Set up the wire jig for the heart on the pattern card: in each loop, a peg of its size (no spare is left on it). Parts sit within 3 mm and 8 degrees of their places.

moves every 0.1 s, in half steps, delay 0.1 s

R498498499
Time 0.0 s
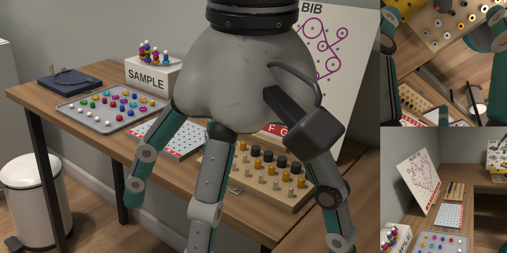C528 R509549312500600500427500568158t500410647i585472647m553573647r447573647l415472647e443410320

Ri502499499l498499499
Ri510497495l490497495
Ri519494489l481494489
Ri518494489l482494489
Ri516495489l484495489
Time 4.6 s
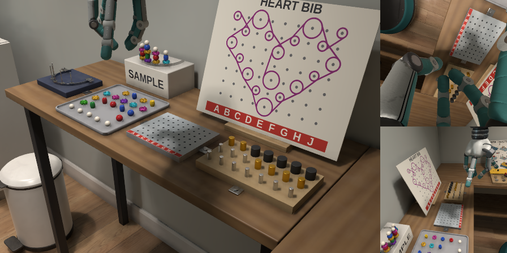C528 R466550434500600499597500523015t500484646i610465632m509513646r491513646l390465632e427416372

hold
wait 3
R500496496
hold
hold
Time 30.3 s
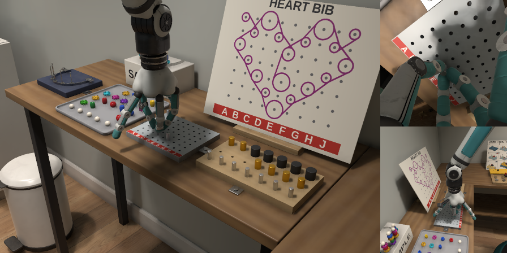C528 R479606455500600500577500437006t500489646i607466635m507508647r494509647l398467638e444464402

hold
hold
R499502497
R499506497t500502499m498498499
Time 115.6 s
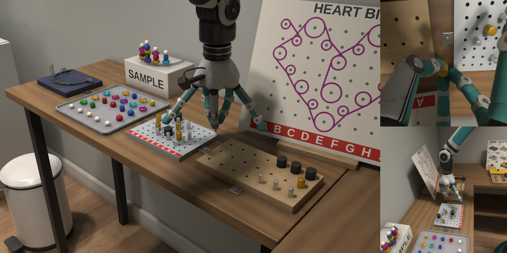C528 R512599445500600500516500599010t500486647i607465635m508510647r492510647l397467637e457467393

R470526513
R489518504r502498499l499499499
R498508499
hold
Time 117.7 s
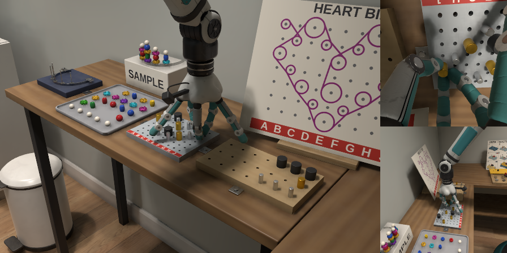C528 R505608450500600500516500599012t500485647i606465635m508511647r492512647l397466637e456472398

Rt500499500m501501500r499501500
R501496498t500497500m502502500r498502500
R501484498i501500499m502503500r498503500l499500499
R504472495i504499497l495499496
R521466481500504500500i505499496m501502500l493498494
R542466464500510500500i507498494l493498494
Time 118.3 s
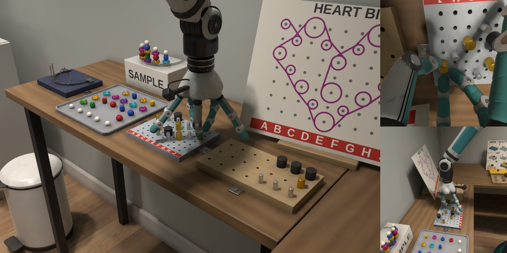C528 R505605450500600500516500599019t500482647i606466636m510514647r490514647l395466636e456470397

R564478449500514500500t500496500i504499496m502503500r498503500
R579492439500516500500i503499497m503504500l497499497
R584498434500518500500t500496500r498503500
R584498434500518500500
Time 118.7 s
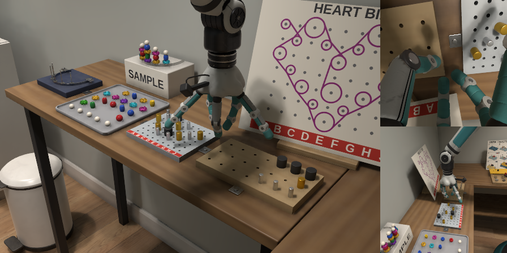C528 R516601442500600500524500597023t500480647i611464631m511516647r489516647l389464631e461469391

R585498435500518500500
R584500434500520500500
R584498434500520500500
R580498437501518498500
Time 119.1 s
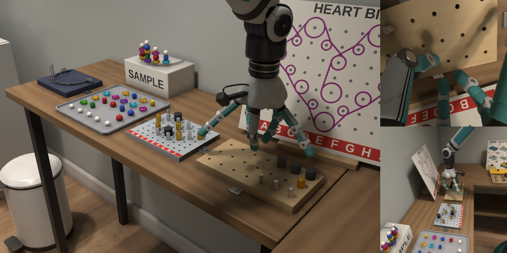C528 R537601425499600500540500592029t500477647i612464630m513518647r487518647l388464629e470474383

R566502448499514497500
R550508461498510499500
R527516479
R506522492501502498500
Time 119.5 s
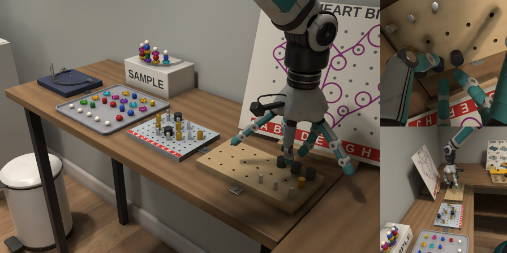C528 R552602414500600500550500587029t500477647i612464630m513518647r487518647l388464629e477481377

R498520499
R497514501
R497508501
hold
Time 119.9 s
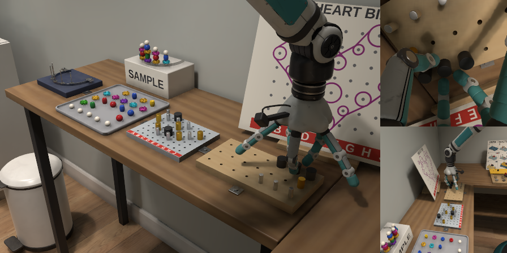C528 R554607413500600500550500586029t500477647i612464630m513518647r487518647l388464629e478485377

hold
hold
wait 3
R496498500
hold
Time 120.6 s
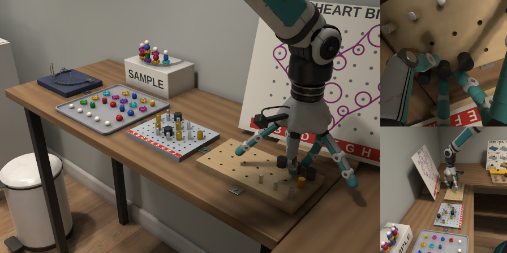C528 R553607413500600500550500586029t500477647i612464630m513518647r487518647l388464629e478485377

hold
hold
R499498497t500504500m497496500r503496500
Rt500505500m496495500r504495500
Rt500505500m496495499r504495499
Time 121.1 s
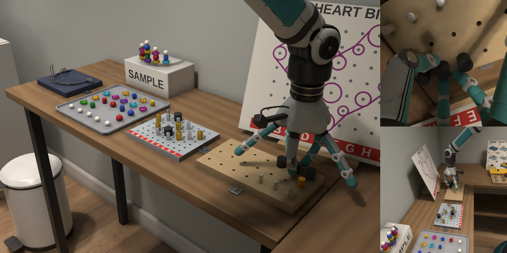C528 R553607413500600500550500586025t500479647i612464630m512517647r488516647l388464629e478485377

Rt500505500m496494499r504494499
Rt500505499m496495499r504495499
Rt500502499m499498499r501498499
R498498499t500504497i496501503m498497497r502497497l503501503
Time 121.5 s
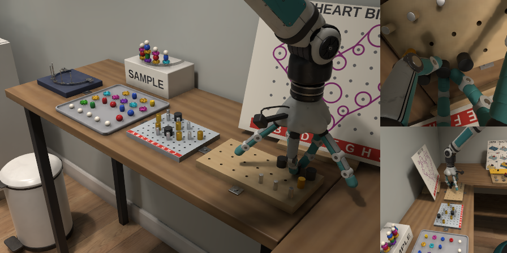C528 R553607413500600500550500586017t500483648i612464630m509513648r491513648l388464629e478485377

Ri494502505l504501503
R498490499t500504498i494502505l505501504
R498476499i495502504l505501504
R495462502i495502504m498498499l503501503
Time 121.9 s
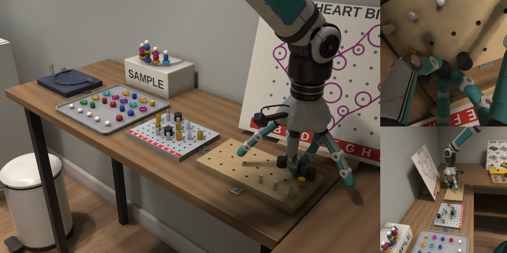C528 R553606413500600500550500586017t500483647i607465634m509513647r491513647l392465633e478484377

R490454507l503501503
R474458524l504502503
R449474547
R432488566
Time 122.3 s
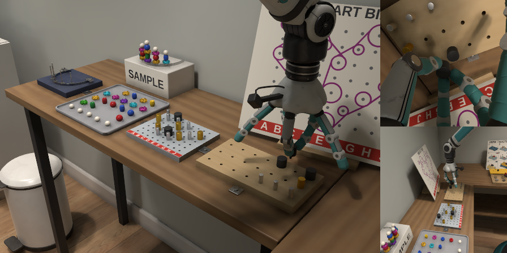C528 R549597417500600500550499586017t500483647i603467638m510513647r491513647l396466637e475478377

R427496573
R424498574
R424498574
R424496574
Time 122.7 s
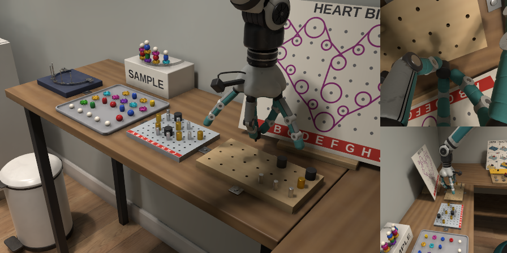C528 R533597434501600500550500586017t500483647i602467638m510513647r491513647l398467637e468472385

R422498573
R424502574
R425508572
R429518567
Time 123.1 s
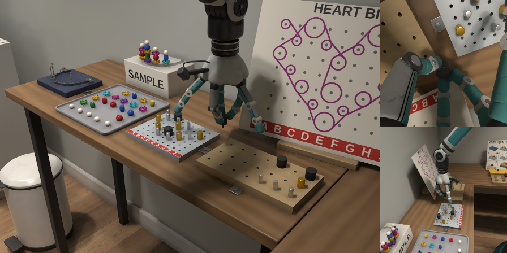C528 R518597449501600500550500586017t500483647i602467638m510513647r491513647l398467637e460470394

R437528560
R455528543
R478520521
R495512502
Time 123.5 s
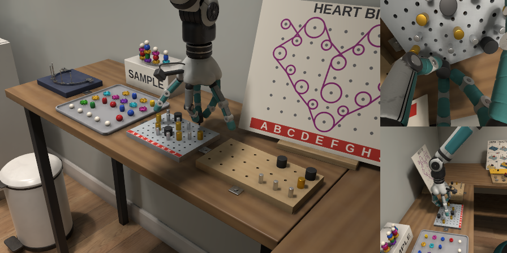C528 R505603462501600500550500586017t500483647i602467638m510513647r491513647l398467637e454474402

R499504497
hold
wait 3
R502498496
hold
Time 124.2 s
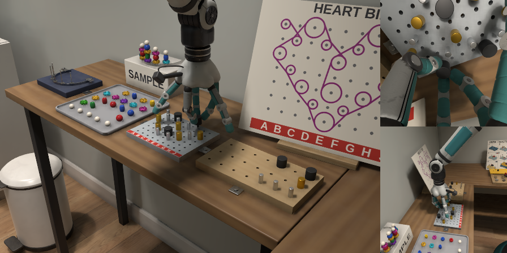C528 R504605463500600500550500586017t500483647i602467638m510513647r491513647l398467637e454476403

R502498496
R502498496
hold
hold
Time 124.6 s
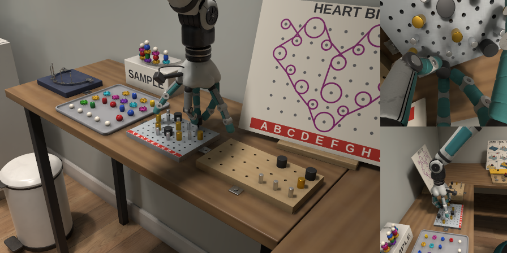C528 R504605463500600500550500586017t500483647i602467638m510513647r491513647l398467637e454476402

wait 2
R500500496
R500502496
R499504497
R501506498
R501506498t500504498i499500501r502498499l501500501
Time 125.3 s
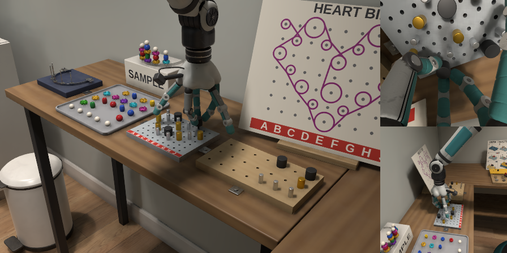C528 R504605462500600500550500586017t500483647i602467638m510513647r491513647l398467637e454476403

R499504497
hold
hold
hold
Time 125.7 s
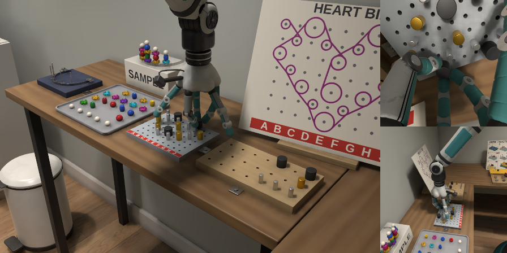C528 R504607462500600500550500586017t500483647i602467638m510513647r491513647l398467638e454477403

R501500498
R501504498t500503499r501498499
R499506497t500501500m499499500r500499500
R499504497t500499500m500501500r500501500
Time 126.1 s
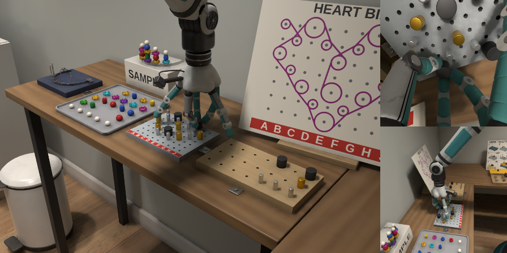C528 R504607463500600500550500586017t500483647i602467639m509513647r491513647l399467638e455477403

Rm501501500r500501500
Rt500499500r500501500
Rt500499500m501501500r499501500
R502496496t500497500m502503500r498503500
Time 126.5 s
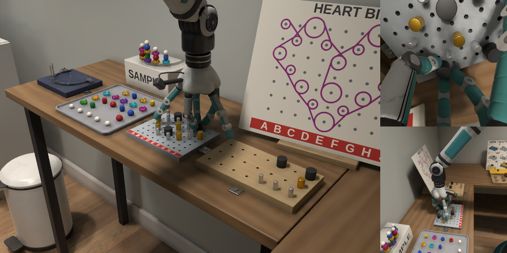C528 R504608463500600500550500586020t500482647i601467639m510515647r490515647l399467638e455478403

R502486496
R503474493500502500500i504499497r498502500l496499497
R511466474500506500500i508497494l492498494
R526466450500514500500t500501500i509497493m500499500r500499500l491497493
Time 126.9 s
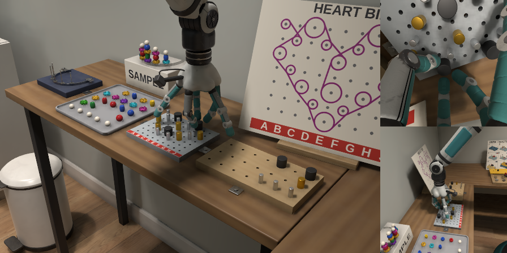C528 R504605462500600500551500586026t500479647i602467638m512517647r488517647l398467638e454476402

R541476426500520500500i507498494l493497494
R548492410499524502500t500502499i505499496m498497499r502497499l495498496
R553500405499526502500t500503498i502499498m498497498r502497498l498499498
R553498405500526500500t500504498i499500501m498497498r502497498l503501503
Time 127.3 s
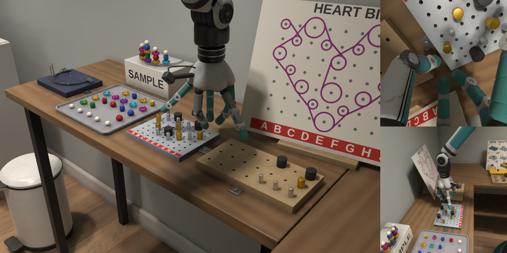C528 R512601447500600500562500578024t500480647i611464631m512516647r488516647l389464631e458470395

R551498404500526500500t500502500i501499499m499498500r501498500l499500499
R553498405500526500500i500500499m499499500r501499500l500501500
R553498405500526500500t500501500i498501501m499499500r501499500l501501501
R553498405498526499500t500499501i501500499m500500501r500500501l498499498
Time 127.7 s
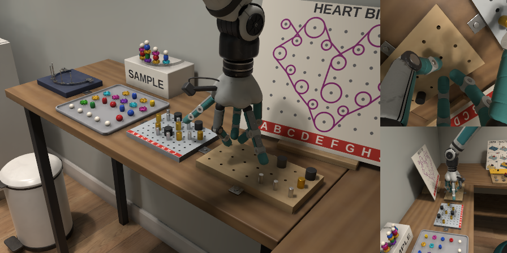C528 R524601427499600500577500564017t500483646i611464630m510513646r490513646l390464631e465467384

R551498404498526499500t500501500m499500500r500499500
R549500408500526500500t500502499i498501502m499499499r501498499l498499498
R540504424501522498500t500501500i501500499m500499500r500499500l497499497
R529508443499516497500m501500501r500501501l497499497
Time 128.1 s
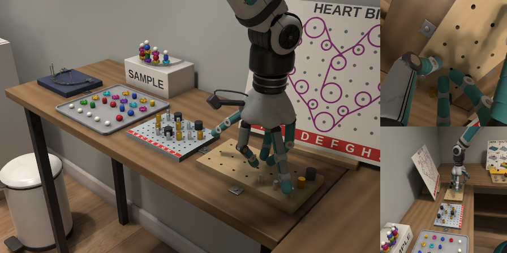C528 R536601406499600501588500547016t500484646i612464630m509513646r491513646l390464632e471466374

R516514470498508499500t500499501i502499498
R504520491r500501500
R498520499l497499497
R498516499
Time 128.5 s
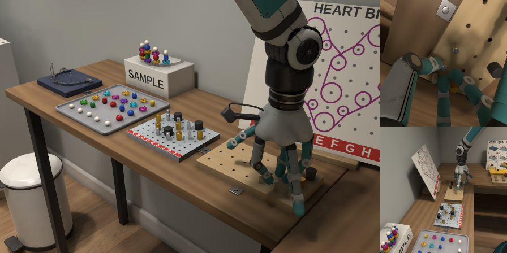C528 R540605398500600500592500540017t500484646i612464629m510513647r490513647l389464631e474469370

hold
R498500499
hold
hold
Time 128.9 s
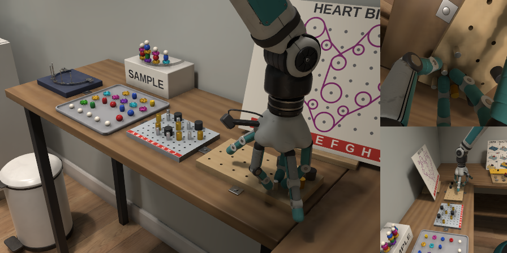C528 R540607398500600500591500540017t500483646i612464629m510513647r490513646l389464631e475471370

hold
hold
hold
R497498501
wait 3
Rt500503500m497497499r502497500l499500498
Rt500505500m496496500r503496500
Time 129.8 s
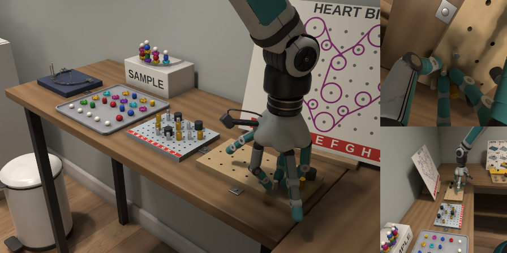C528 R540607398500600500591500540017t500484646i612464629m510513647r490513646l389464631e475470371

Rm497496500
Rt500505500m497496500r503496500l497499497
Rt500505500m496495500r503496500
Rt500501500m496494501r503495500
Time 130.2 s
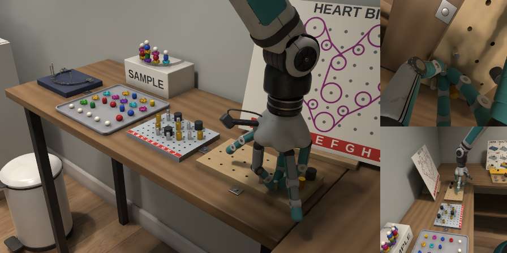C528 R540607398500600500591500540007t500489647i612464629m507509647r493510647l391465633e475470371

Rt500502498i499500501m498497497r502497498l497499497
R498500499t500504497i496501503m497497496r502497497l500500499
R498492499i495502504r502498497l501500501
R498478499t500504498i495502504m498498497r502499498l501500501
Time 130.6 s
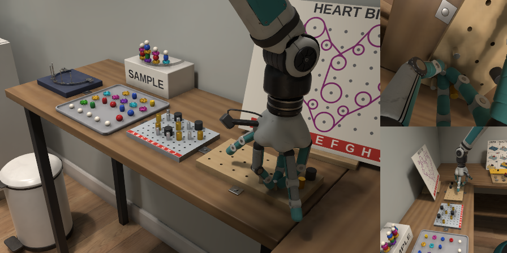C528 R540607398500600500591500540005t500489647i610464631m506508647r493508647l392465634e475471371

R493462510i497501503
R483452530500502500500
R471458551500504500500i497501503m498496498l501500501
R463476569500504500500i495502504r501497498
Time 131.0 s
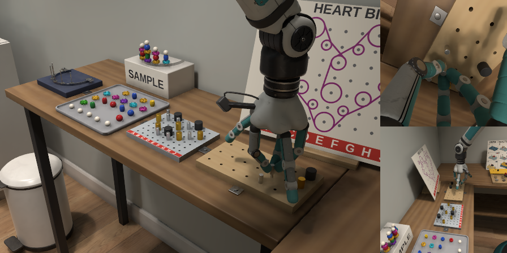C528 R537599403500600500592500540006t500489647i607465634m506509647r494509647l392465634e471466371

R458490580500504500500
R457496582500504500500
R458496580500504500500
R457498577502504501500
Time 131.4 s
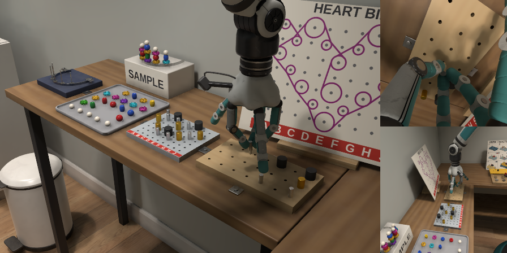C528 R529597421500600500593500536006t500489647i602467638m506508647r493509646l393465635e466464379

R456498579502504501500
R458498580500504500500
R458502580500504500500
R459510578502504501500
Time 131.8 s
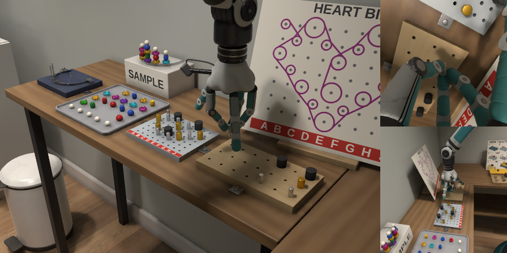C528 R519597439500600499594500533006t500489647i602467638m506508647r493509646l393465635e461466388

R462518573502504501500
R465526565
R475526548500502500500
R489522521
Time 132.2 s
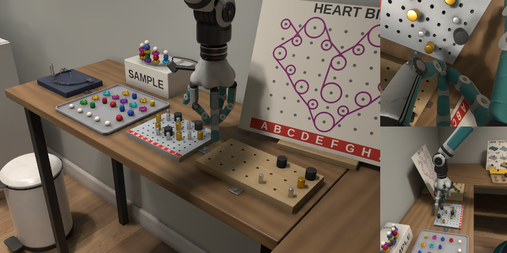C528 R511602455500600499595500531006t500489647i602467638m506508647r493509646l393465635e458472397

R497514503r502498499
hold
R499498497502500501500
hold
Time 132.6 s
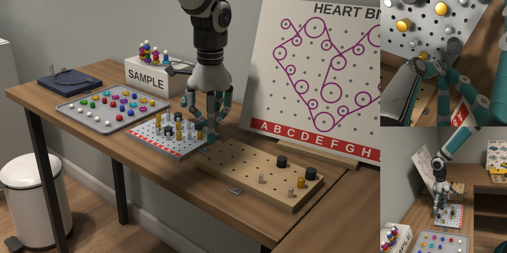C528 R510605456500600499595500531006t500489647i602467638m506509647r493509647l393465635e457476400

R501498498
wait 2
R499502497
R499504497
R499506497
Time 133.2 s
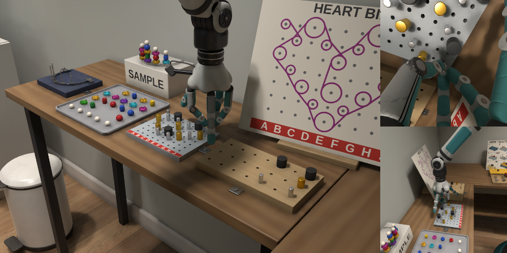C528 R510605457500600500595500530006t500489647i602467638m506509647r493509647l393465635e458476399

R499506497
R501504498
R501500498
hold
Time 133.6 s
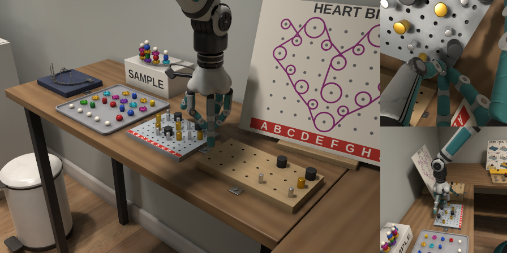C528 R510606457500600500595500530006t500489647i602467638m506509647r493509647l393465635e458477400

hold
hold
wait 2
R502498496
hold
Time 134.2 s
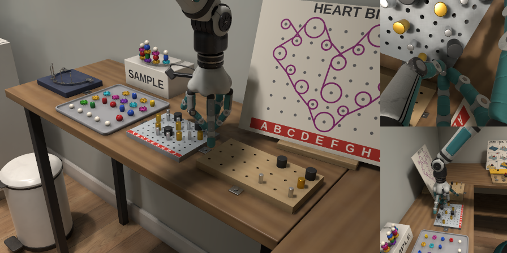C528 R510606457500600500595500530006t500489647i602467638m506509647r493509647l393465635e458477400

hold
hold
R499502497
R499506497m499497498r501499499
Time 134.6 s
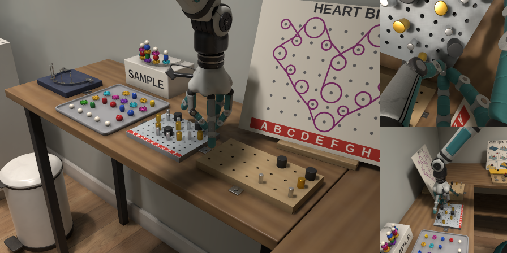C528 R511607456500600500595500530006t500489647i602467638m506509647r493509647l393465635e458477400

R501506498t500501500m500499500r500499500
R501502498t500499500m500501500r499500500
R499500497m500501500r500501500
Rt500499500r500501500
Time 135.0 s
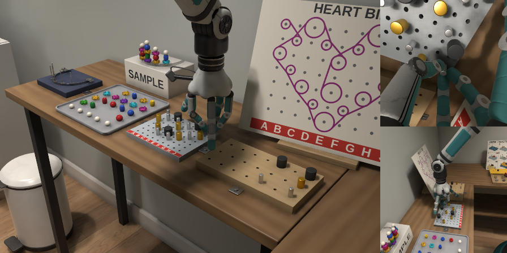C528 R511608456500600500595500530008t500488647i602467638m507509647r492510647l393465635e458478400

Rt500499500m501501500r500501500
R499496497t500497500m502503500r498503500
R499486497i503499497l498499498
R502474495i507498495r499502500l496499496
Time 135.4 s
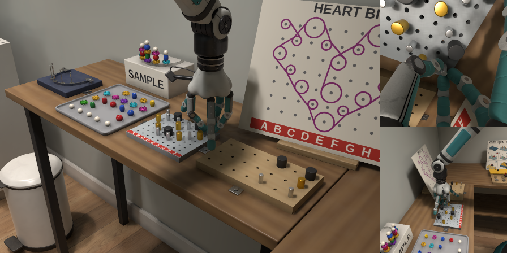C528 R510608456500600500595500530012t500486647i602467638m508511647r492511647l393465635e458478400

R511466474501504498500t500499500i508497493l495499496
R521466448500508500500t500499500i507497494l496499496
R534478423500510500500t500498500r499501500l497499497
R540492408500512500500
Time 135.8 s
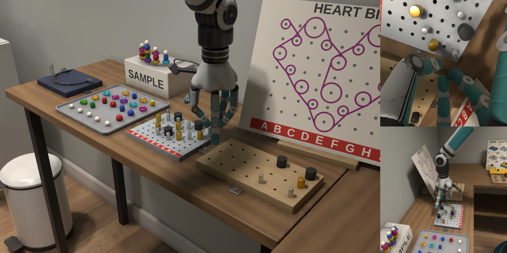C528 R513602451500600500596500528015t500485647i609465633m509512647r491513647l389464631e458472396

R543498403500514500500t500499500i504499496m500501499
R543498403500514500500
R542500400500514500500i503499497
R543498403500514500500
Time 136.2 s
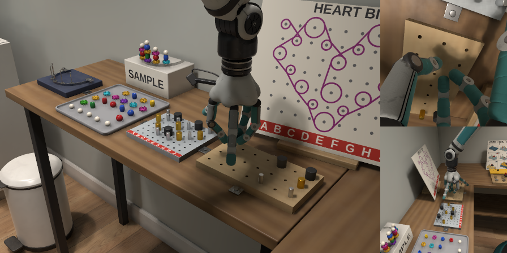C528 R523601428500600500599500517017t500483647i609464632m509513646r490514647l388463629e464467386

R541498402500514500500
R538498408498514499500
R528502431498510499500
R518508460
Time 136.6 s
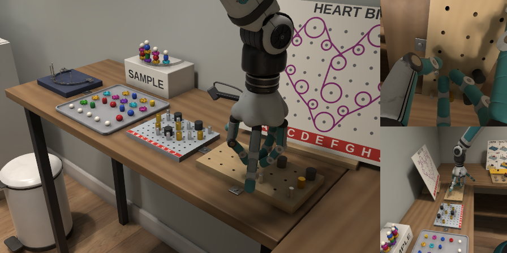C528 R532601407500600500600500506017t500483647i609464632m509513646r490514647l388463629e469465375

R506516481500502500500
R501522494
R498520499
R497516501
